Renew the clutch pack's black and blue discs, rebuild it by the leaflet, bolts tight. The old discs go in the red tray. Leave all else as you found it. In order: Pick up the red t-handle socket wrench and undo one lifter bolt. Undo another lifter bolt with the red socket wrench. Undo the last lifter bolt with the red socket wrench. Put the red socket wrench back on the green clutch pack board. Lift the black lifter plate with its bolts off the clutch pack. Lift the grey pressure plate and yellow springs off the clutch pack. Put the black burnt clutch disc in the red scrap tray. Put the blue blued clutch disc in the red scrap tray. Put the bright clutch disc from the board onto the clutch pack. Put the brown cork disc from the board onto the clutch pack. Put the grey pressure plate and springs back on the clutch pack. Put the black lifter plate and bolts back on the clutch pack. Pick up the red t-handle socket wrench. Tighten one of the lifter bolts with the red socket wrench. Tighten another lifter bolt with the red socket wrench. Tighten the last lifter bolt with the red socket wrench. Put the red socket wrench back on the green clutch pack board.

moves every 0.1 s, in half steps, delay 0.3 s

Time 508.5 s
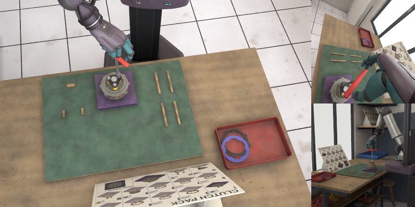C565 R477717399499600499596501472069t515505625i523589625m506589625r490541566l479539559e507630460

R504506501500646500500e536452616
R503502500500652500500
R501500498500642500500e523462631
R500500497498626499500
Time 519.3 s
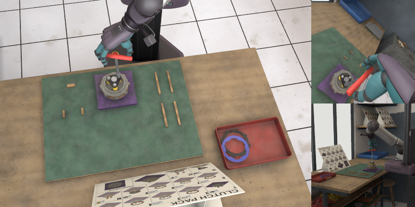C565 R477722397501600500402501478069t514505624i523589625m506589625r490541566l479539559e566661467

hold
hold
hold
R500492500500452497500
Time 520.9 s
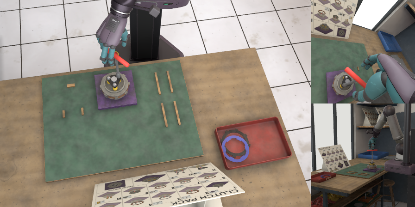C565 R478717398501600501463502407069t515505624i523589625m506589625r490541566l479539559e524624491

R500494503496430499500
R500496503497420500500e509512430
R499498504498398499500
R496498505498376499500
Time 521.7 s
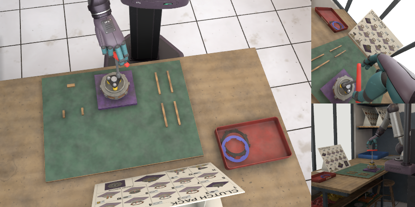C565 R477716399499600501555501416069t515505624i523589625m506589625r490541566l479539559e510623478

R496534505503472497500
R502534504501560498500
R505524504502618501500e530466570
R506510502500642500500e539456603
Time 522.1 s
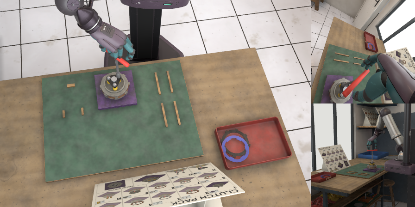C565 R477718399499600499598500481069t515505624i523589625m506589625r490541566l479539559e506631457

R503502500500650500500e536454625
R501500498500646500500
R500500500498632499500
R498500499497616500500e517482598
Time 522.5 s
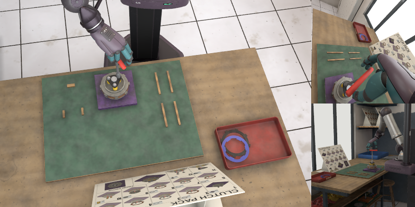C565 R477722399499600501580501441069t514505624i523589625m506589625r490541566l479539559e509628464

R498500499499606502500
R498500496499602502500e603522521
R500496494499604502500e657548488
R500494494497606503500e690578466
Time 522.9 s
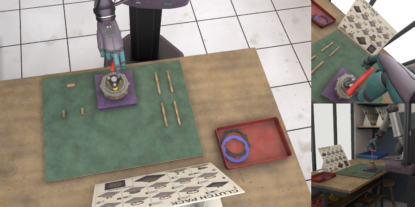C565 R477723399501600501517501401069t514505624i523589625m506589625r490541566l479539559e513622483

R500492494497608503500e693602456
R497494495497610503500e674620448
R495496496500614503500e652634437
R493498499500620503500
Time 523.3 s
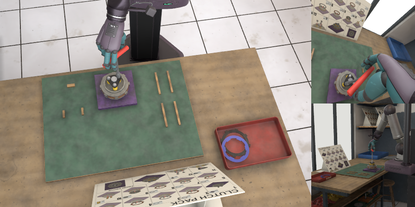C565 R477723398501600502460502408069t514505624i523589625m506589625r490541566l479539559e533628484

R490498499500626503500
R490498499500636503500
R492500501500630500500
R493502502502594501500
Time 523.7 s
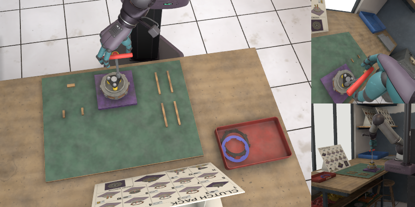C565 R477722398501600501414501450069t514505624i523589625m506589625r490541566l479539559e559648474

hold
hold
hold
hold
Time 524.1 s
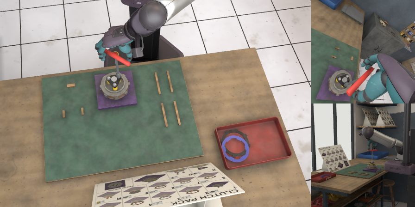C565 R476722397500600500401500517069t514505624i523589625m506589625r490541566l479539559e567672457

R502490501498452499500
R502482501500406497500
R503478505498376499500e475362617
R502478507500370500500e434340622
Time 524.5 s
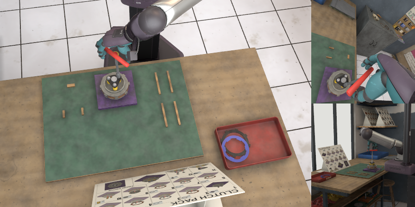C565 R476723397500600501403500525069t514505624i523589625m506589625r490541566l479539559e567673455

R503482505499374502500e397334617
R502482504499382502500e360338607
R500484506497388500500e341358593
R500488506497388500500e322382578
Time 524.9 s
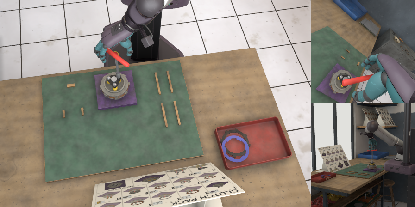C565 R477720397501600501405501468069t515505624i523589625m506589625r490541566l479539559e563655470

R499496507498384499500e307404562
R499500507499386502500
R496498505497400500500e331454530
R496494505496414499500
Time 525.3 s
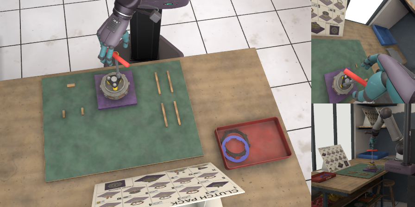C565 R478717398501600501444501417069t515505624i523589625m506589625r490541566l479539559e540630486

R497492503496424499500
R499494504497424500500
R499496504497408500500
R498498506500388500500e507526380
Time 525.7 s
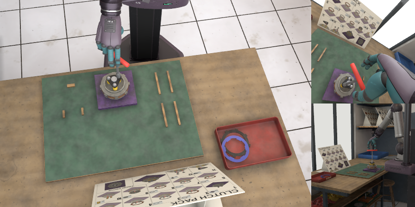C565 R477717399501600502500502400069t515505624i523589625m506589625r490541566l479539559e512621492

R496500505498368499500
R495502503500356497500
R493510505500352497500e471558358
R492520506503356497500e470562373
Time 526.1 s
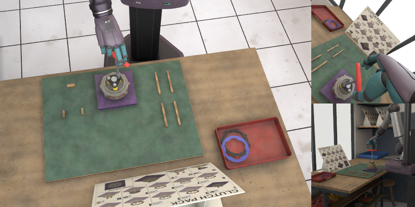C565 R477716399499600501555501417069t515505624i523589625m506589625r490541566l479539559e510624475

R495530506503426497500e483540423
R499536504503518497500e503508487
R502528504501596498500e521476546
R505516504500634500500e535458589
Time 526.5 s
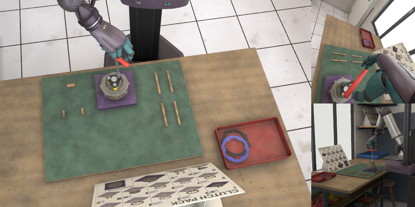C565 R477718399499600499598501482069t515505624i523589625m506589625r490541566l479539559e506632456

R504506501500646500500e536452619
R503502500500650500500
R501500498500640500500e521462630
R500498497497626500500
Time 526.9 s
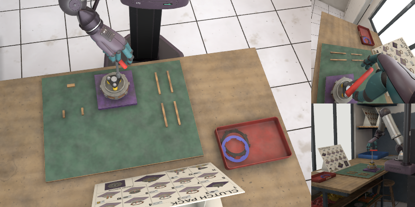C565 R477722399500600500586500449069t514505624i523589625m506589625r490541566l479539559e509629461

R498500499499612502500e534488578
R498500499499606502500e583512538
R498498496499606502500
R500494494497608503500e685572475
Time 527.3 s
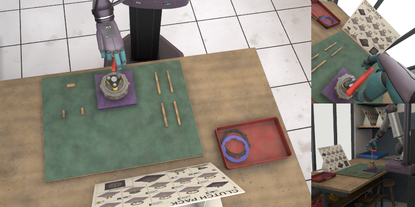C565 R477723399500600502524501403069t514505624i523589625m506589625r490541566l479539559e513623481

R499492492496610505500e695600460
R500492494497610503500e678618453
R495496496497612503500e655630442
R493496499499618502500e635650426
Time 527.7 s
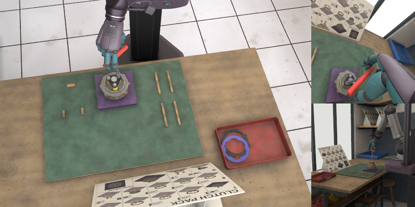C565 R477723398501600502458502409069t514505624i523589625m506589625r490541566l479539559e539631482

R491498498500624503500
R490498499502634501500
R492500501502638501500
R493502502502606501500
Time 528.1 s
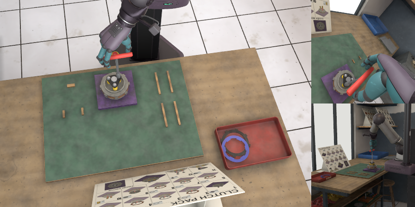C565 R477723398501600500412501452069t514505624i523589625m506589625r490541566l479539559e563654471

R495502503500562500500
R496500505500526500500
hold
hold
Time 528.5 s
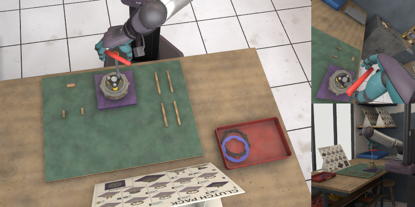C565 R476723397500600500401500514069t514505624i523589625m506589625r490541566l479539559e568672458

hold
R500492500500452497500
R502484501500406497500
R505478504498374499500
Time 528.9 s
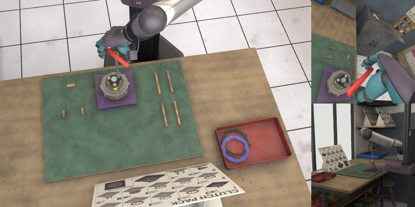C565 R476723397500600500403500525069t514505624i523589625m506589625r490541566l479539559e567674455

R503476505499370502500
R503480505499374502500e401336615
R502482504499382502500e366342604
R500484506499388502500e345360592
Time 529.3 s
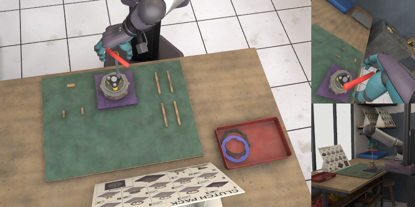C565 R477721397501600500401501486069t515505624i523589625m506589625r490541566l479539559e566662465

R499488507497388500500e325380578
R499494507497384500500e310402562
R498500506498386499500
R496498505497398500500e328452531
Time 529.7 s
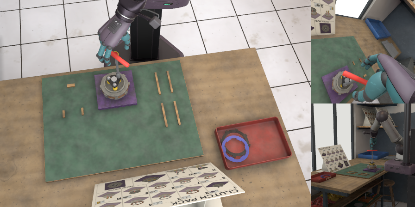C565 R477717398501600501432501426069t515505624i523589625m506589625r490541566l479539559e547636483

R496494505496412502500
R499492504496422502500
R500494506497418500500
R499496504498402499500
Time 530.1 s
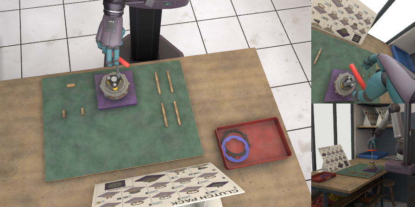C565 R477718398501600502488502401069t515505624i523589625m506589625r490541566l479539559e517622491

R496500505498382499500e503530372
R495500503500366497500
R495504503500356497500
R493512505501350496500e468558361
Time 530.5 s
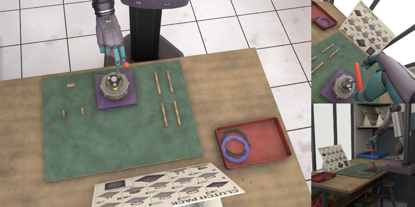C565 R477716399499600501543501410069t515505624i523589625m506589625r490541566l479539559e511623480

R492522506503364497500e470558381
R495532506503442497500e487534434
R499536504501534498500e508500499
R503526505501606498500e526472556
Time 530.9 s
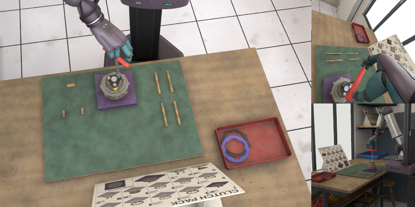C565 R477717399499600499591501458069t515505624i523589625m506589625r490541566l479539559e508628463

R506514502500638500500e535456595
R504504501500650500500e536452622
R503500500500650500500
R500500500498638499500
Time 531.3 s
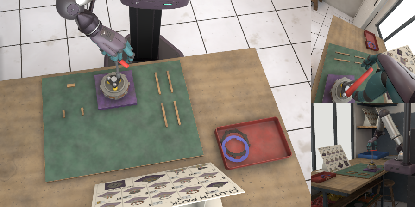C565 R477722399500600500589500455069t514505624i523589625m506589625r490541566l479539559e509629462

R498500499497622500500e519478605
R500500497499610502500
R498500496499606502500e599518528
R500498494499606502500e655548492
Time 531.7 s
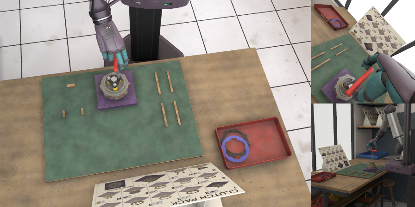C565 R477723399500600501529501404069t514505624i523589625m506589625r490541566l479539559e514623482

R500494494497608503500e690580469
R500492494497610503500e694606459
R498492496497610503500e675622451
R495496496499614502500e649634440
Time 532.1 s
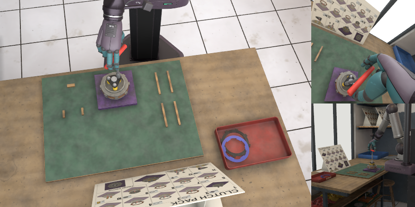C565 R477724399501600502476502403069t514505624i523589625m506589625r490541566l479539559e525625485

R491498498499620502500
R491498498500626503500
R490498499500636503500
R492500501502634501500
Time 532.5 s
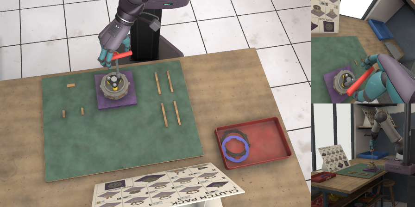C565 R478723398501600501425501434069t514505624i523589625m506589625r490541566l479539559e554642477

R492502504502598501500
hold
hold
hold
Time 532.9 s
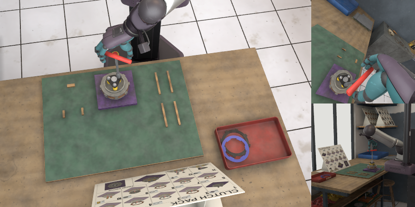C565 R477722397500600500400500501069t514505624i523589625m506589625r490541566l479539559e568669461

hold
R500498500498494499500
R502490501498454499500
R503482503498408499500
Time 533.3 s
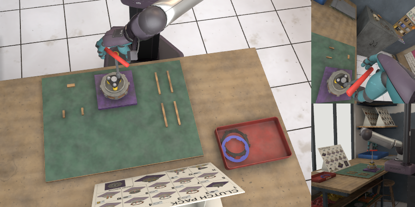C565 R476723398500600500403499524069t514505624i523589625m506589625r490541566l479539559e567675455

R503478505500380500500
R503478505500370500500
R502482504499376502500e396328614
R500484503499384502500e363336604
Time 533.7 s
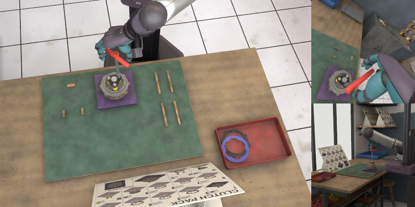C565 R477722397501600500400501504069t515505624i523589625m506589625r490541566l479539559e568669460

R500484506499390502500e334352595
R500488506499394502500e318376583
R499494507498396499500e311402566
R498500506498398499500e306428551
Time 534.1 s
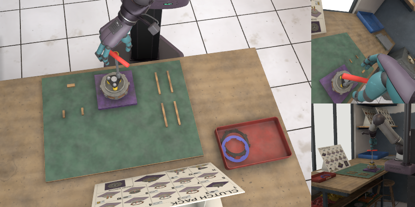C565 R477718398501600501421501438069t515505624i523589625m506589625r490541566l479539559e554642479

R498500506498406499500
R496496505497416500500
R497492503497424500500
R500492503497428500500
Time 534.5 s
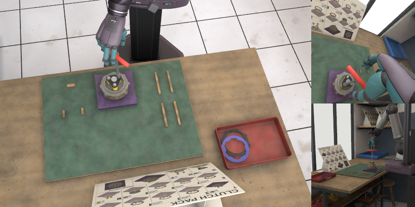C565 R478717398501600502469502405069t515505624i523589625m506589625r490541566l479539559e524624490

R500496503497418500500e507510430
R499498504498398499500
R496500505498376499500
R495500503500360497500e487546353
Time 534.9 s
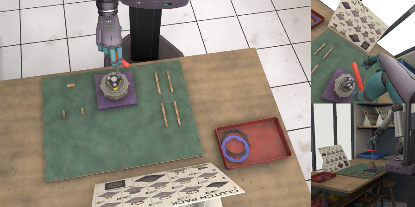C565 R477717399500600501514501401069t515505624i523589625m506589625r490541566l479539559e509621490

R493504505500352497500
R492514506501348496500e469560362
R492524506501384496500e474552394
R496534505501470496500e493524452
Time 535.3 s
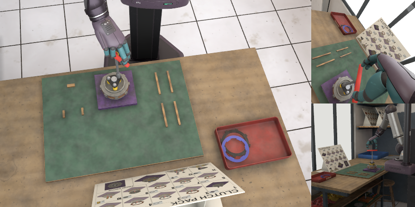C565 R477717399498600500570501429069t515505624i523589625m506589625r490541566l479539559e510625473

R502534504501560498500e513492519
R505524504500618500500e529466571
R506510502500642500500e536454606
R503502500500650500500e534452628
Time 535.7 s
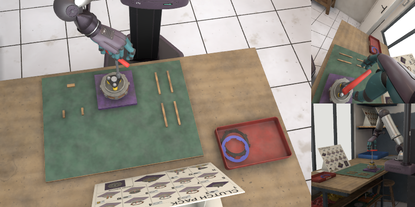C565 R476720399500600500599500486069t515505624i523589625m506589625r490541566l479539559e506632455

R501500498500646500500
R500500500500632500500
R498500499498616499500e517480598
R498500499499606502500
